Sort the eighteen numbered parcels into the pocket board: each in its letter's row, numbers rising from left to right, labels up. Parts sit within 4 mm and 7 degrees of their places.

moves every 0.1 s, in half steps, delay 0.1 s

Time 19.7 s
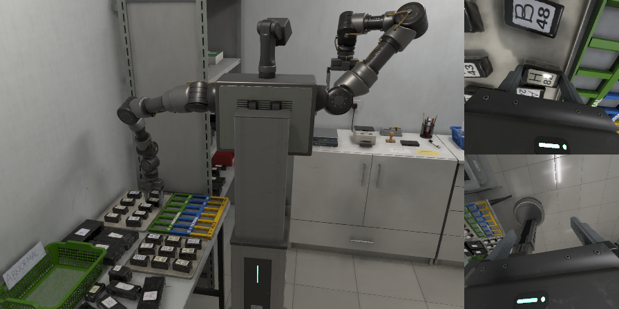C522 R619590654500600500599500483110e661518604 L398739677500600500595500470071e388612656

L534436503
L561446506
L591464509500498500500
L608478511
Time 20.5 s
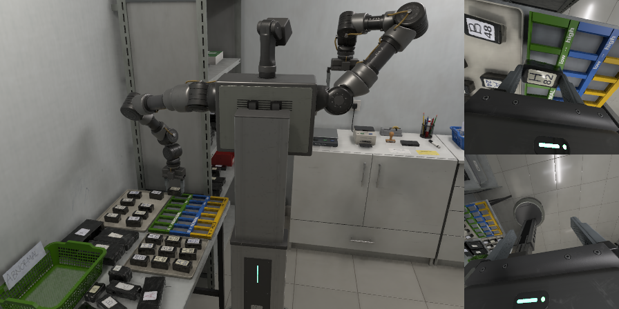C522 R620590654500600500599500483110e661518604 L432726680500600500596500473071e393610664

L620500511500496500500
L620500511500496500500
L620500511499496498500
L616500513500496500500
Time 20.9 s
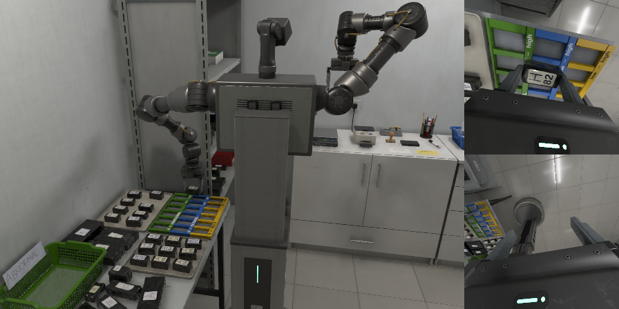C522 R620590654500600500599500483110e661518604 L452726682500600500597500476071e403615675

L608504511500496500500e591528560
L594508510e586524552
L571512507500498500500
L549514504500498500500
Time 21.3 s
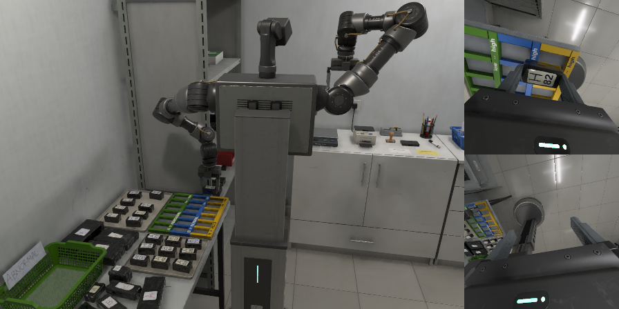C522 R620590654500600500599500483110e661518604 L474727684499600500597501478071e424622688

L524512502
L507510500
L502506499
hold
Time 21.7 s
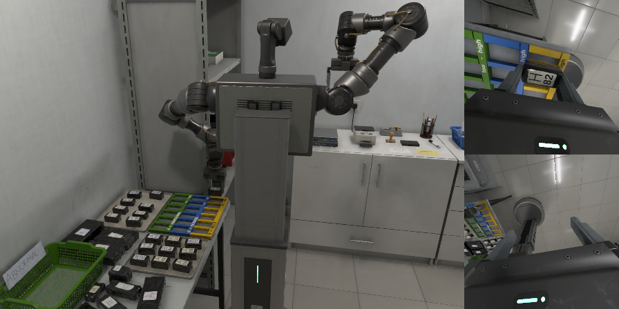C522 R619590654500600500599500483110e661518604 L477730684500600500598501478071e427624688

hold
hold
hold
hold
L498514501
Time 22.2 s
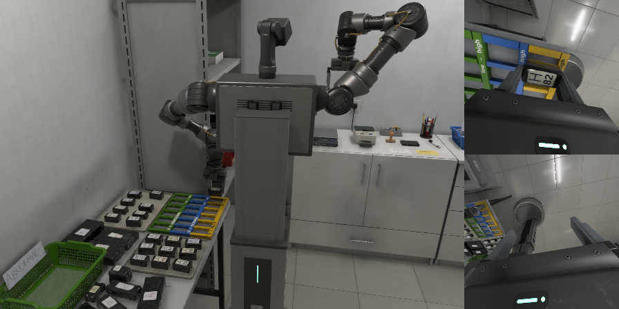C522 R620590654500600500599500483110e661518604 L477730684500600500598500478071e427624689

L498530501
L500540500
L502538499
L502534499
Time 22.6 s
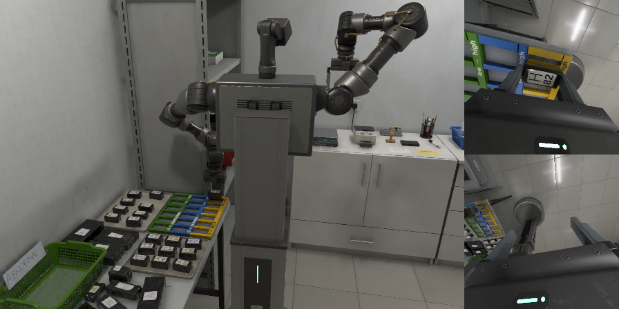C522 R620590654500600500599500483110e661518604 L477734685500600500598500479071e428627688

L499530498
L498520501
L500512500500500500509
hold
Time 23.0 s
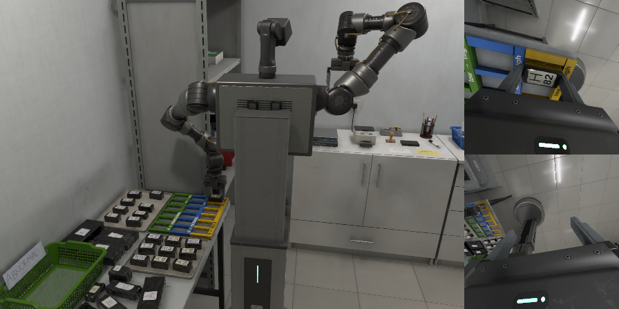C522 R620590654500600500599500483110e661518604 L477740684500600500598500478071e429631686

hold
hold
hold
hold
L499490498
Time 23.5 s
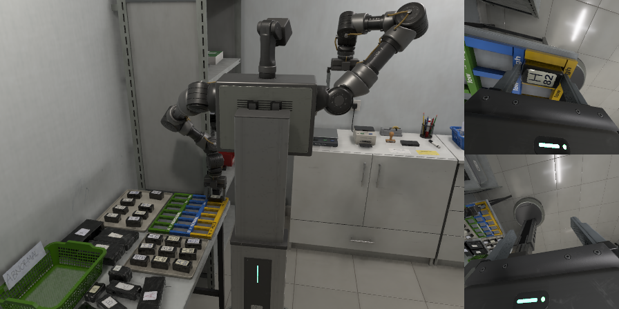C522 R620590654500600500599500483110e661518604 L477741685500600500598500478080e430631686

L496476500
L481458499
L460446498500498500506
L426448497
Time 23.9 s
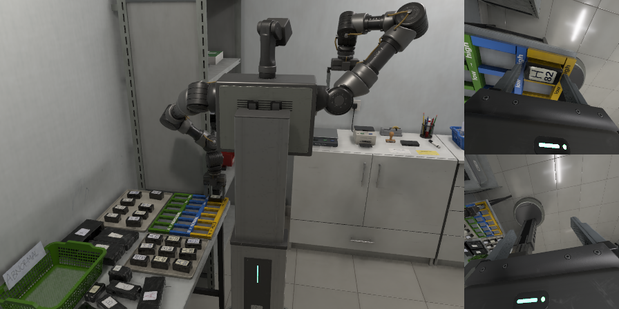C522 R620590654500600500599500483110e661518604 L475735684499600500598501478080e425626686

L401460497499498498500e412446464
L382478497499496498500
L379492494500496500500
L375498496500496500500
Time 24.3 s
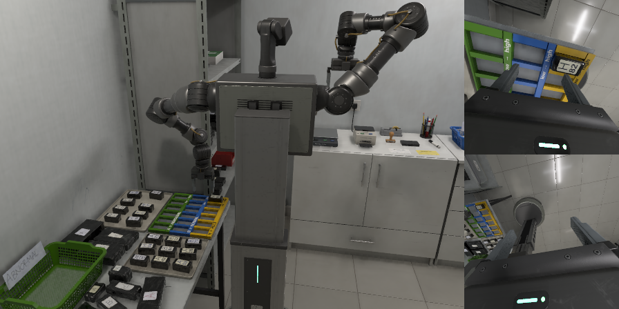C522 R620590654500600500599500483110e661518604 L456728684500600500598500481086e407617677

L377500495500496500500
L375500496500496500500
L376500494500496500500
L377500495500494500500
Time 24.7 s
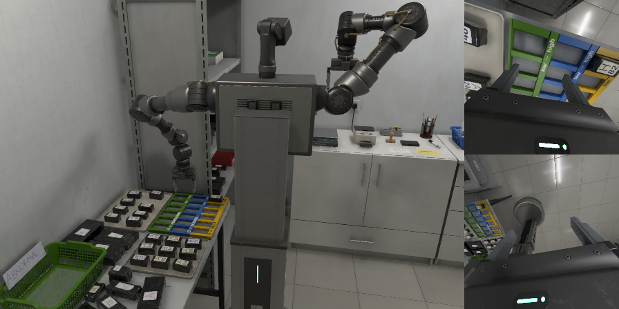C522 R620590654500600500599500483110e661518604 L431728683500600500599500483086e393611664

L378500497500494500500e461468453
L378500497501494502500
L378498497501494502500
L380498496
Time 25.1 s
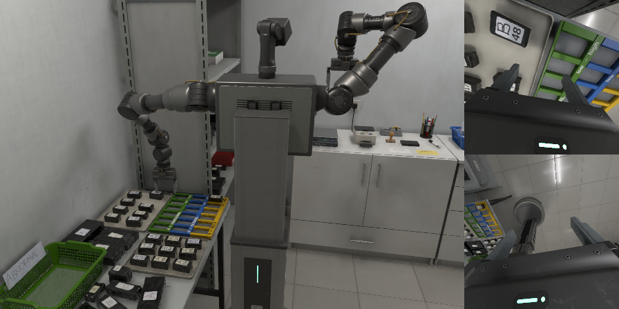C522 R619590654500600500599500483110e661518604 L408728683500600500599500487086e386606655

L375498496500496500500
L377500495500496500500
L377500495500494500500
L387504497
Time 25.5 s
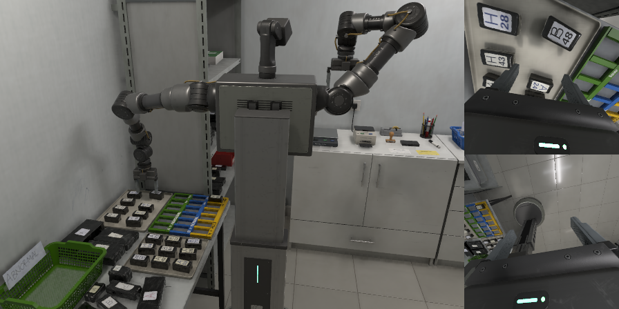C522 R620590654500600500599500483110e661518604 L383728682500600500599500490086e384605650

L400508498501496502500
L425514498501496502500
L448516498
L472516500
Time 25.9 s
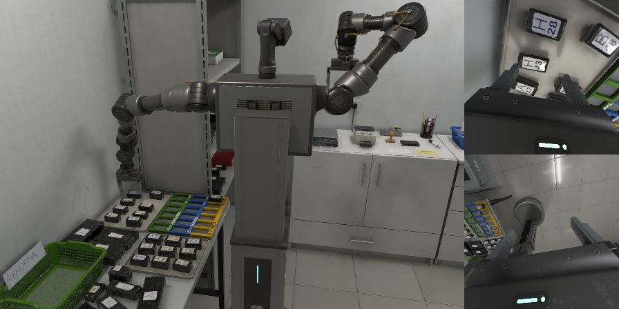C522 R619590654500600500599500483110e661518604 L365730682500600500600500493086e385609651

L488512500
hold
hold
L503500501
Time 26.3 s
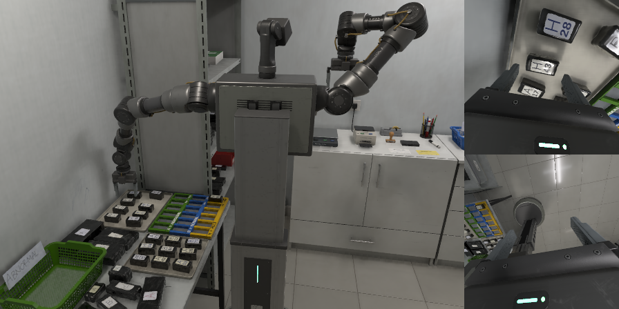C522 R620590654500600500599500483110e661518604 L363732682500600500600500493086e386611652

hold
hold
L500500500
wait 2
L501514502500498500500
